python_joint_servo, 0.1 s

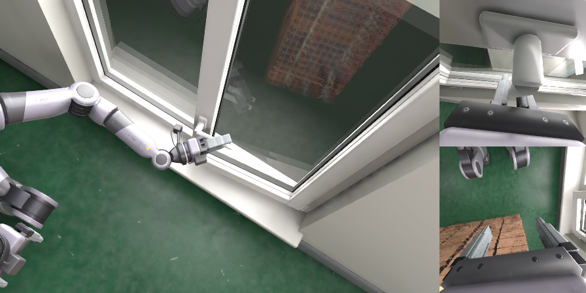R joints 133 -11 -102 55 -44 99 -115, 396 74 846, 0 0 -100, 0 100 0, 94. L joints 42 55 -51 66 -34 -57 14, 594 640 609, 64 77 5, 1 -7 100, 21. Torso joints 20. Camera 707 182 1711, -10 36 -93, 85 52 11
right.servo_j([2.321, -0.193, -1.779, 0.952, -0.772, 1.731, -2.009])
right.gripper.move(0.094)
left.servo_j([0.725, 0.954, -0.884, 1.156, -0.602, -0.995, 0.243])
left.gripper.move(0.021)
torso.move(0.020)

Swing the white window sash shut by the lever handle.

right.servo_j([2.320, -0.195, -1.779, 0.948, -0.772, 1.733, -2.011])
left.servo_j([0.696, 1.020, -0.882, 1.125, -0.635, -0.847, 0.335])
left.gripper.move(0.000)
